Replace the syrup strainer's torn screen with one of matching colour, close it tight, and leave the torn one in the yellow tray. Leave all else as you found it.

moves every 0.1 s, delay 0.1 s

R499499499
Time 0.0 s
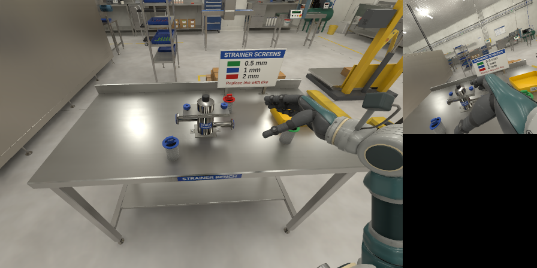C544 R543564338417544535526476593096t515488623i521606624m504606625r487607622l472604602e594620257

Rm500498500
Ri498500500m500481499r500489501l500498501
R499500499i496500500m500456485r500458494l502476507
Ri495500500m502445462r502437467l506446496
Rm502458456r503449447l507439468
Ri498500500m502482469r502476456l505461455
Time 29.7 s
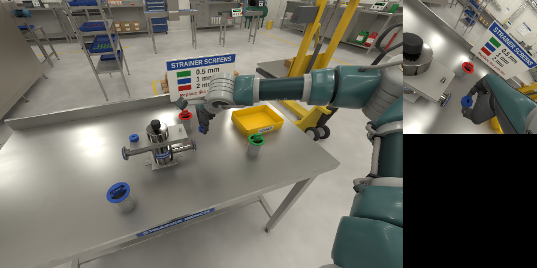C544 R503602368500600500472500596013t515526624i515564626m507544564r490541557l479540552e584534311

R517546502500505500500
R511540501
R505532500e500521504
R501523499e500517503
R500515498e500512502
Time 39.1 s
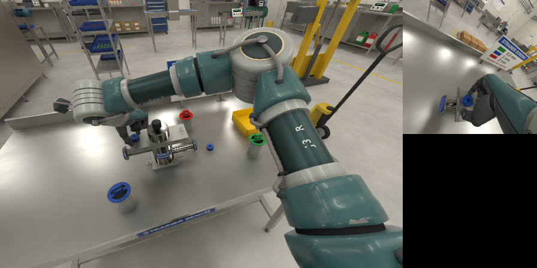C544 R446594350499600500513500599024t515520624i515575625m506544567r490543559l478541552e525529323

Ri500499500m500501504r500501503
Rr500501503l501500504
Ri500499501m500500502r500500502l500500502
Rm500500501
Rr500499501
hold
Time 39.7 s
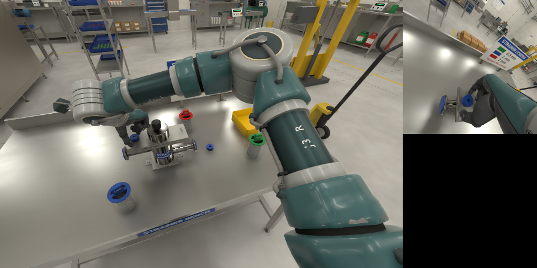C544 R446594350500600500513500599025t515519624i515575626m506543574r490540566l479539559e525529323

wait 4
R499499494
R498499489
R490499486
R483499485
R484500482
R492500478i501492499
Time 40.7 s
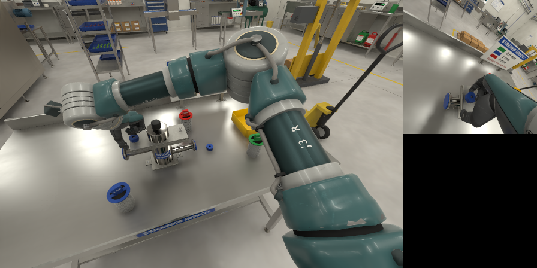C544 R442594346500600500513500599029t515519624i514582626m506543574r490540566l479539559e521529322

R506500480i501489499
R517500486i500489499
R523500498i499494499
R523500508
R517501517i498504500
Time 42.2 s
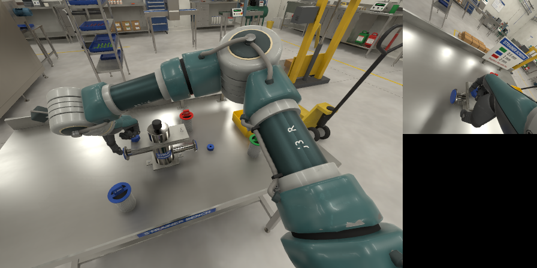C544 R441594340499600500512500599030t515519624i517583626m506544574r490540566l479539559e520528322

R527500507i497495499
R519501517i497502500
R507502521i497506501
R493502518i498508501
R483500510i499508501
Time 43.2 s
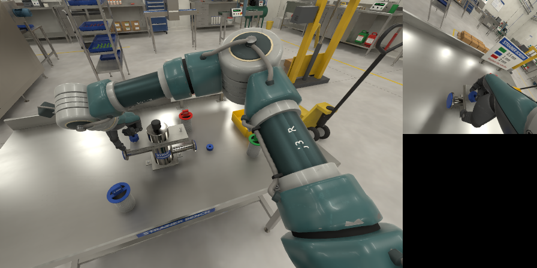C544 R441594344500600500513500599030t515519624i513584626m506544574r490540566l479539559e520529322

R517500485i500487499
R524500497i499490499
R526500508i498497499
R518500517i498503500
R508501521i498508501
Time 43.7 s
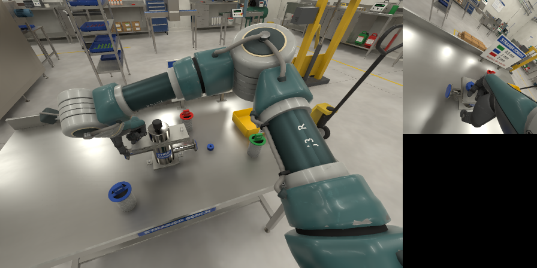C544 R447593341499600500512500599021t515519624i516565624m506544574r490540566l479539559e526528324

R494501518i498510502
R485501512i499510501
R487500507i500506501
R495500506i500503500
R501500506i501500500
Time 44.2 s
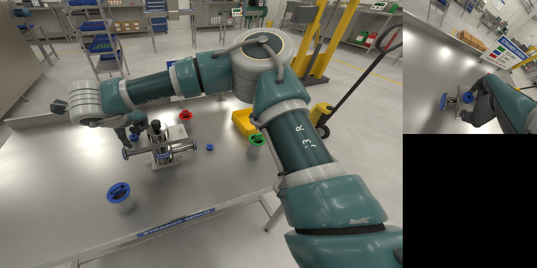C544 R446594348500600499513501599026t515519624i514577625m506544574r490540566l479539559e525529323

R502500505i501498500
Ri501497500
Ri500498500
hold
hold
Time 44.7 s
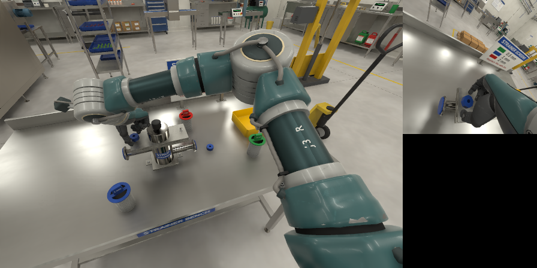C544 R446594351500600500513500599026t515519624i515575625m506544574r490540566l479539559e525530324

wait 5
R499498492
R496497486
R489498484
R483499485
R484500482e483497495
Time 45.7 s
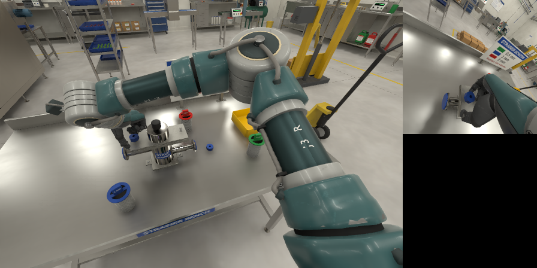C544 R444593347500600500513500599029t515519624i514581626m506544574r490540566l479539559e523529323

R491500478i501491499
R505500479i501488499
R517500485i500488499
R523499498i499493499
R523500509i499499500
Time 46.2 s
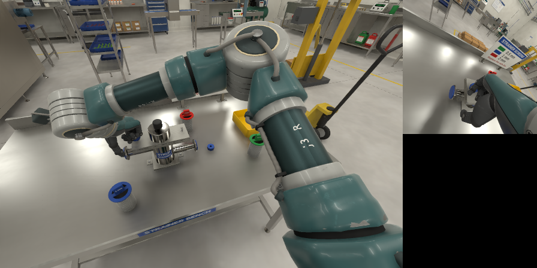C544 R445593339500600500512500599023t515519624i516570625m506544574r490540566l479539559e522527322

R515501516i499502501
R506501520i499507501
R494501518i499510502
R484501512i499511501
R477500500i500508501
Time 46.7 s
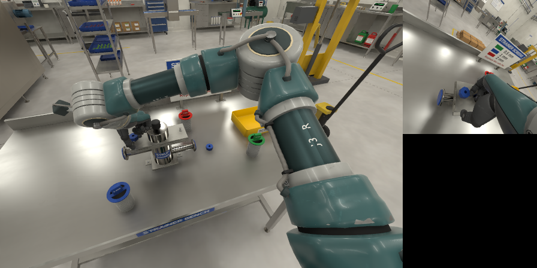C544 R448593347500600500513500599024t515519624i514573625m506544574r490540566l479539559e526528323

R476500489i500503500
R483499481i501499500
R493500478i501494500
R506500481i501490500
R516500486i500488500
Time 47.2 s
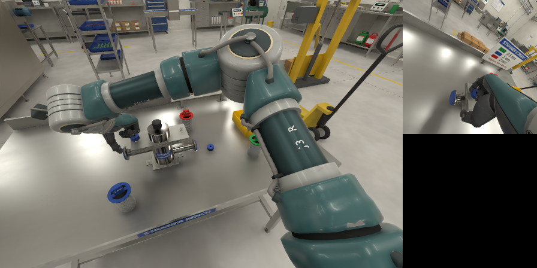C544 R441593341499600500513500599030t515519624i516584626m506544574r490540566l479539559e520528321

R524500497i499490499
R525500508i498496499
R518501517i498502500
R506501520i498506501
R493501517i498506501
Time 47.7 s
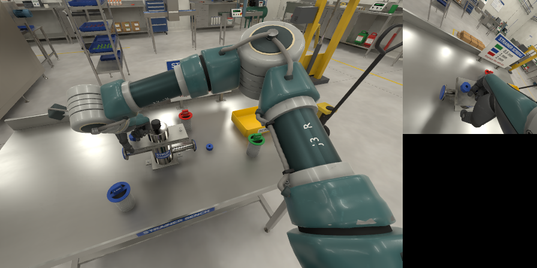C544 R449593344499600500513500599023t515519624i515570625m506544574r490540566l479539559e527527323

R485500510i499504500
R488500507i500503500
R495500507
R500500506i501499500
R501500505
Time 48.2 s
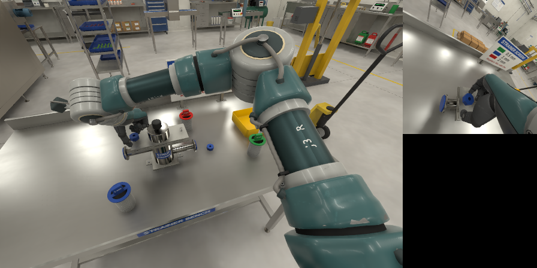C544 R446593350500600500513500599026t515519624i514576625m506544574r490540566l479539559e525529323

hold
hold
hold
hold
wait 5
R500500499500508500500t500504501i500495500
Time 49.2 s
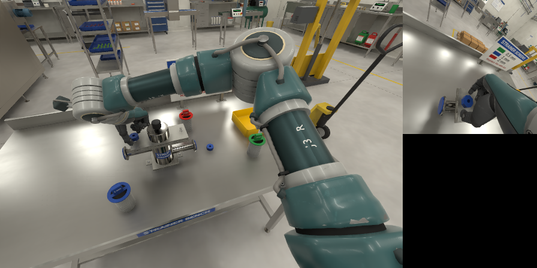C544 R446593351500600500513500599026t515519624i515576625m506544574r490540566l479539559e525529323

R500500499500515500500
R498500498500516500500t500504500i500495500
R499499498500513499500t500505500i500495500
R500499498500508499500t500505500i500495500
R500500499i500495500
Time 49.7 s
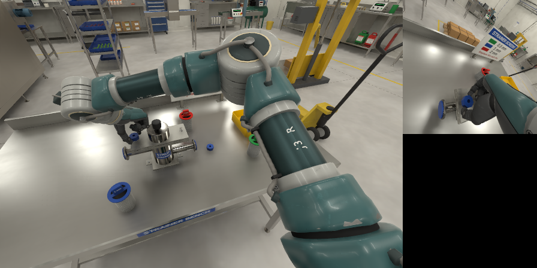C544 R446593351500600500534500594017t516524624i515569626m506543574r490540566l479539559e520529323

Rt499505500i500495500
Rt499500500i500494500
Rt500504499i500497499
Rt501509498i501493498m500500498r500500499l500500499
Rt502514496i502490496m500500497r500500497l501500497
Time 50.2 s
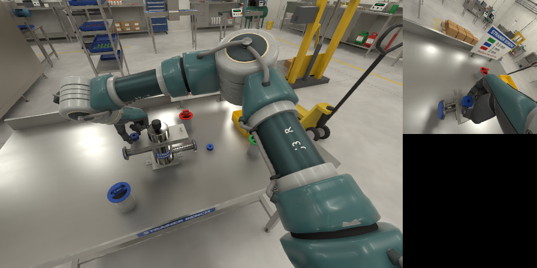C544 R446593351500600499535500594014t515526625i515565626m506544574r490540566l479539559e519529322

R499498498m500500497
R500491499t501514497i501489497m500500497r500500497
R500483498t501513497m500500497r500500497l500500498
R503479494i501488497m500500497l500500498
R508481487500499500500m500500497r500500497l500500498
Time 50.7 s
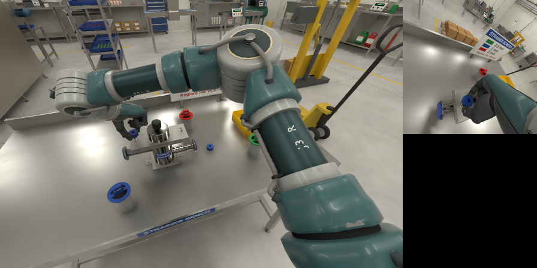C544 R446589350500600500535500594012t515528624i515565625m506544569r490540561l479540555e519528322

R516487474500497500500t501512497m500500497r500500497l500501498
R524495463500495500500
R529500456500494500500m500500497r500501498l500501498
R531504454500494500500
R527518459500494500500e519499501
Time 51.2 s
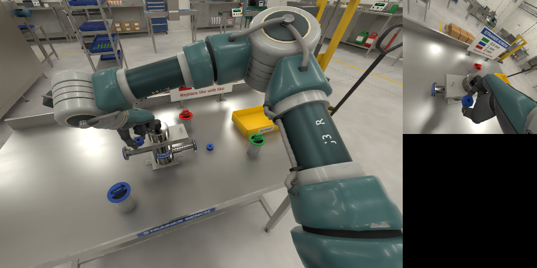C544 R457585334500600500528500596012t515528624i515565625m507544565r490540558l479541552e529522321

R520534467499493499500m500501498r499501499l500501499
R511548481499493499500
R503554492499494499500
R500555497499494499500r500502499
R500551498500495500500
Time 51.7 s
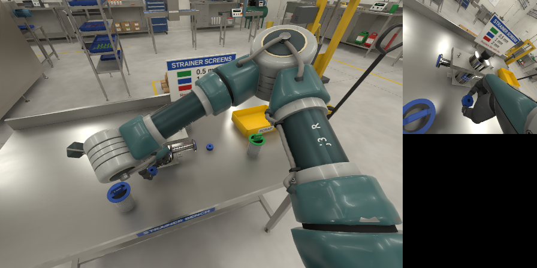C544 R464606324501600500517500599012t515528624i515565625m507545563r490541557l478542551e533528324

R500543498
R500535498500498500500
R499524499500499500500
R499516499
R499508499
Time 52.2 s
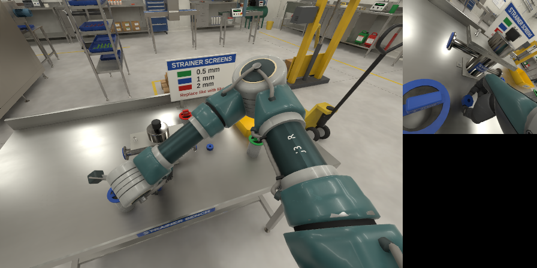C544 R464625323500600500513500599012t515528624i515565625m507545563r490543556l478542551e529541327

R500502498
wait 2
R499500499t501509498i502491498
Rt500503499i500497499
Rt500499500i500501500
Rt500499500i500501500
Rt500498500i500502500
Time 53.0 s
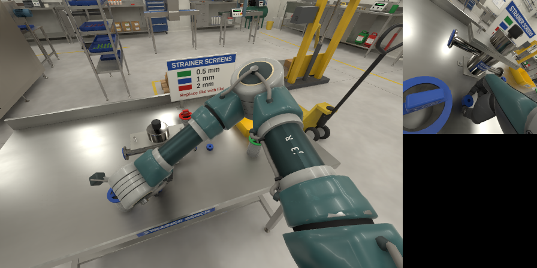C544 R464626323500600500513500599015t515526624i515567625m507545563r490543556l478542551e529542328

R500498499t500498500i500502500
R500491499t500495500i500506500m500500502r500499501l500499501
R499481499t500490500i500510500m500499506r500499502l500500503
R499471499501500503500t500486500i500514500m500498507r500498506l501498505
R500463499502501506500t500483500i500517500m500499507r500499504l500499503
R502454499502502510500t500482500i500518500m500500506r500497504l501497504e525475494
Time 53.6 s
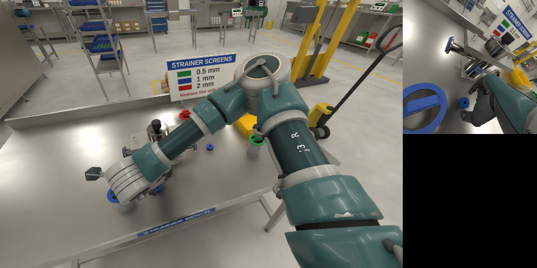C544 R464619323499600500513500599029t515516625i515578626m507544568r490542559l478541554e531538327

R502448498503503513500t500484500i500515500r500498503l501499503
R502445498503503515500r500499503
R502444498503503516500
R502444500503503517500r500501502l500500501
R503447503504504517500l500500501
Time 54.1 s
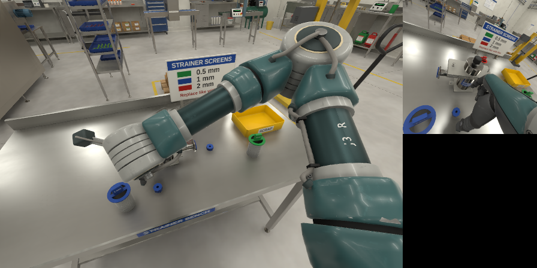C544 R465593323475597506518498598061t515495625i515598626m507544574r490539564l479539558e546526323

R508457514504504517500l500500501
R514470527503504517500
R520488539503503517500r500500501e554522490
R522502545504503517500
R521514543504503516500
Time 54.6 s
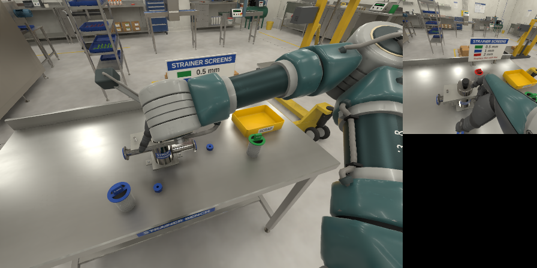C544 R469573334448584515525499597061t515495625i515598626m507544574r490540566l479539559e569528318

R517520536503503514500
R512520525502502510500
R507515514502502507500
R502508506
R500503501
